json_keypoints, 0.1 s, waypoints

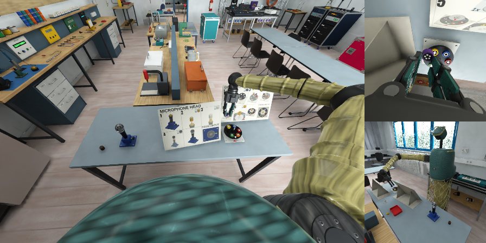R 673 -445 1020, -35 10 -93, -28 -96 1, 26. Base. Head -10 50. Camera 127 -15 1654, 63 -11 -77, -17 -98 0
{"arm": {"points": [715.1, -456.2, 1131.8, 679.2, -422.4, 1019.9, 666.3, -466.9, 1020.2]}, "base": [0.0, 0.0, 0.000], "head": [-0.176, 0.873]}

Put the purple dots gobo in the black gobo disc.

{"arm": {"points": [680.5, -460.7, 1114.1, 644.6, -432.0, 1002.7, 636.0, -450.0, 1002.7]}, "base": [-0.1, 0.0, 0.001], "head": [-0.166, 0.866]}
